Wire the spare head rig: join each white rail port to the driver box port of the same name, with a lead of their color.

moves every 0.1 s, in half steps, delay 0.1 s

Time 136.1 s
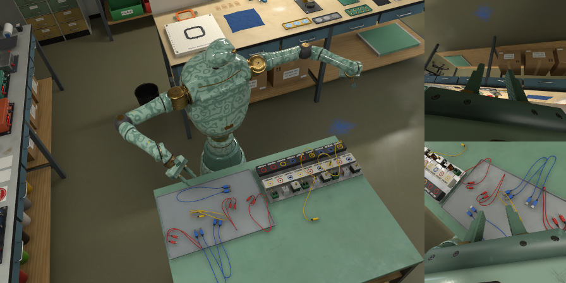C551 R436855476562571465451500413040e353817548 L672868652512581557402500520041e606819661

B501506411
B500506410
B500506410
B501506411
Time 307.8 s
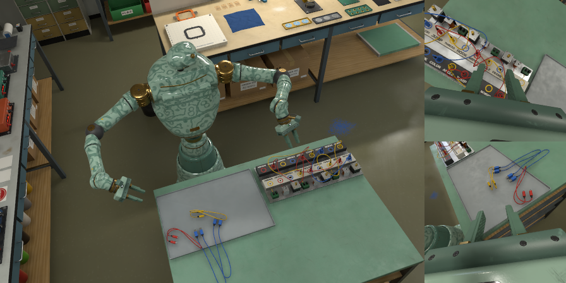C551 R378867464581557488486500401040e316825540 L571852521534580451420498441040e565823617

hold
hold
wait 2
B500501501
L498500501499500498500 B500505510
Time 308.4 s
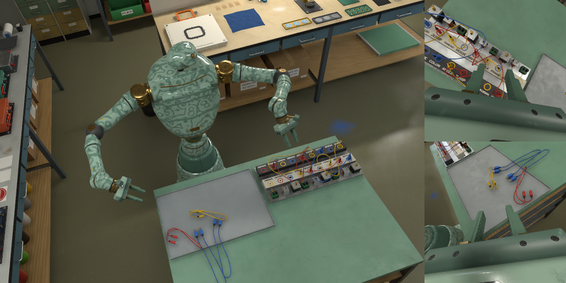C551 R378867464581557488486500401040e316825540 L569851520534580451419498441040e565823616

B500513527
B501521546
B501527558
B500530563
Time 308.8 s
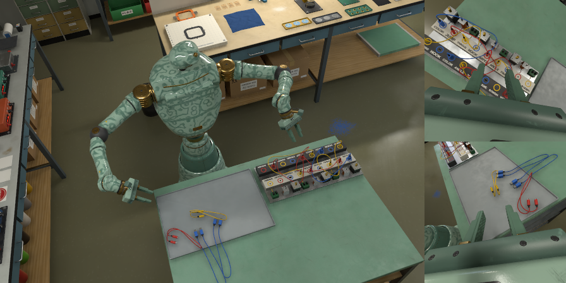C551 R393867463582557494493500400040e327825534 L580851532538580453424499435040e570823627

B500529559
B500524549
B500516533
hold
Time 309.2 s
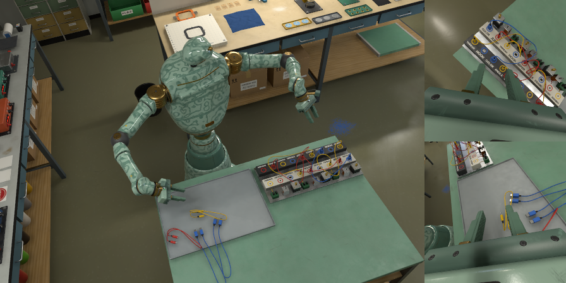C551 R433866463582557508510500400040e355825522 L606851563545580460436498423040e578823655

hold
hold
hold
hold
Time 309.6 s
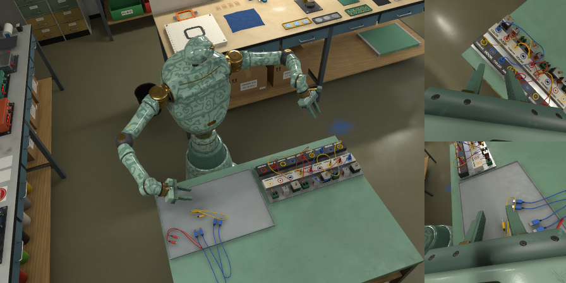C551 R437867464581557510512500401040e359825521 L607851567546580461438498422040e579823659

hold
hold
R500502500
R509508500
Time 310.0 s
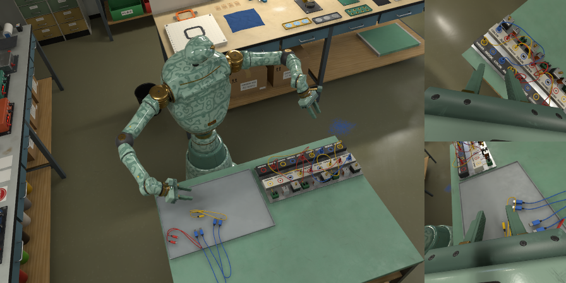C551 R438867464581557510512500401040e359825521 L608851567546580461438498422040e579823659

R517518498
R515538499
R511560499
R504580500500502500500
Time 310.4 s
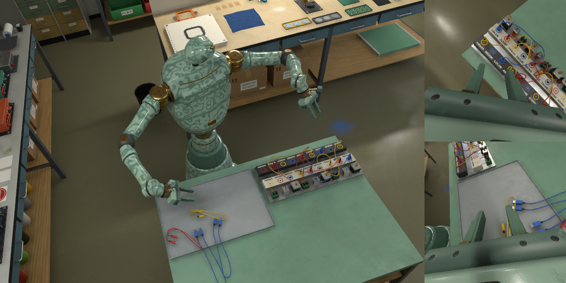C551 R441871463581557510512500401040e361827520 L608851567546580461438498422040e579823659

R504590500
R503584501
R501572502
R500552500500502500500
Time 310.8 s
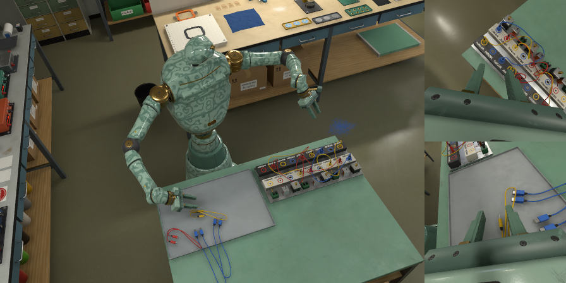C551 R441888463581557510512500401040e365835519 L608851567546580461438498422040e579823659

R500534500
R500518500
R500506500500500500500
hold
